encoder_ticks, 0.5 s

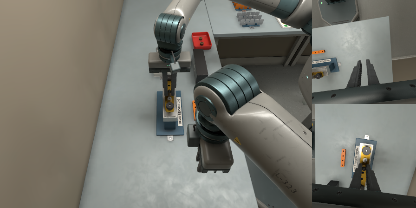R joints 107 15 -98 84 -73 89 -22, 635 -20 151, 1 0 -100, 100 0 1, 13. L joints 122 48 -102 102 113 -97 53, 564 286 240, 0 -1 -100, 0 100 -1, 16. Torso joints 551. Base. Camera 647 477 729, 5 -61 -79, -100 -1 -5
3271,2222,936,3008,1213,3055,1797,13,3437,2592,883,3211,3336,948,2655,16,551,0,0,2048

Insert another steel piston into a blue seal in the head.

3264,2224,934,3015,1208,3049,1802,0,3438,2592,883,3210,3337,947,2655,16,551,0,0,2048
